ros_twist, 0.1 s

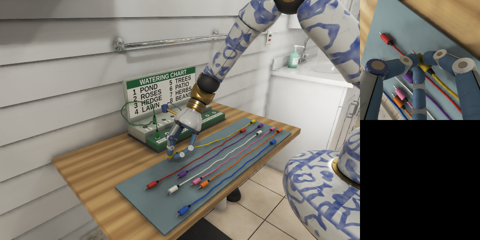R 463 316 56, -8 61 -78, 12 -78 -62, 9, tips 0 -10 146, 13 6 146, -13 6 146. Base. Camera -53 631 446, 76 -50 -42, -56 -83 -1

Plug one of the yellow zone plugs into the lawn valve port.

twist: {linear: {x: 0.082, y: -0.107, z: 0.067}, angular: {x: 0.18, y: -0.61, z: 0.08}}
gripper: {position: 0.000}
thumb: {thumb_x: 0.000, thumb_y: 0.000, thumb_z: 0.000}
index: {index_x: 0.000, index_y: 0.000, index_z: 0.000}
middle: {middle_x: 0.000, middle_y: 0.000, middle_z: 0.000}
cmd_vel: {linear: {x: 0.000, y: 0.000}, angular: {z: 0.00}}
